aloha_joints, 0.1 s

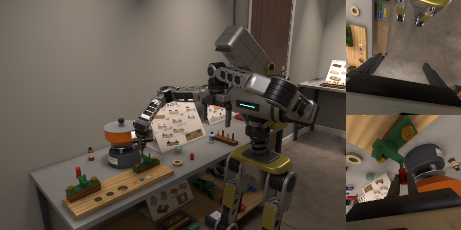R joints 78 72 -96 100 64 -105 149, 347 -493 154, -30 -52 -80, 87 -50 0, 18. L joints 116 9 -80 106 -61 95 -79, 276 -37 391, 0 0 -100, 0 100 0, 110. Torso joints 476. Base. Camera 1114 657 773, -62 -72 -31, -75 66 -3
[2.026, 0.149, -1.392, 1.852, -1.068, 1.663, -1.371, 1.00, 1.359, 1.263, -1.667, 1.740, 1.125, -1.837, 2.596, 0.17, 0.476, 0.000, 0.000, 0.000]

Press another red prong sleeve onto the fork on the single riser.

[2.026, 0.149, -1.392, 1.852, -1.067, 1.663, -1.371, 1.00, 1.358, 1.263, -1.667, 1.741, 1.128, -1.836, 2.596, 0.00, 0.475, 0.000, 0.000, 0.000]
